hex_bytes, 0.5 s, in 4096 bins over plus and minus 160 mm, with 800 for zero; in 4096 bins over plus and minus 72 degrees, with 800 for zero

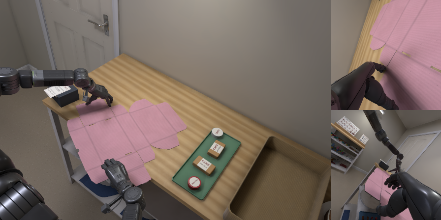R -146 1001 603, -32 82 47, -46 -57 68, 63, tips 15 8 125, 21 86 126, 4 86 126, -12 86 122, -28 88 109. L -263 1009 1038, -24 95 19, -95 -19 -27, 96, tips 15 12 123, 25 -107 124, 6 -106 125, -10 -40 66, -21 -39 60. Base. Camera 1893, 7 70 71, 100 -9 0

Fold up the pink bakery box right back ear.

59569070580080080059A8008008008008008008008008008008008008008008009B1A6F8107B783D6B60008008008007F4811802800800800800800800800800800800800800
